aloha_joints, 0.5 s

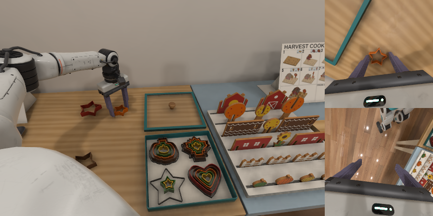R joints 155 78 -117 118 -61 115 -102, 300 -370 324, 0 0 -100, 56 83 0, 128. L joints 82 71 -98 62 -85 76 -100, 452 594 21, 0 0 -100, -100 2 0, 74. Torso joints 398. Base. Head 40 40. Camera 135 55 527, 58 49 -64, 65 -76 0
[1.437, 1.238, -1.709, 1.084, -1.484, 1.319, -1.751, 0.58, 2.699, 1.354, -2.049, 2.052, -1.059, 2.014, -1.786, 1.00, 0.398, 0.000, 0.000, 0.000, 0.701, 0.699]

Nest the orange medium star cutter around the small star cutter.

[1.445, 1.242, -1.706, 1.089, -1.488, 1.329, -1.749, 0.41, 2.699, 1.355, -2.049, 2.052, -1.060, 2.014, -1.786, 1.00, 0.398, 0.000, 0.000, 0.000, 0.700, 0.699]
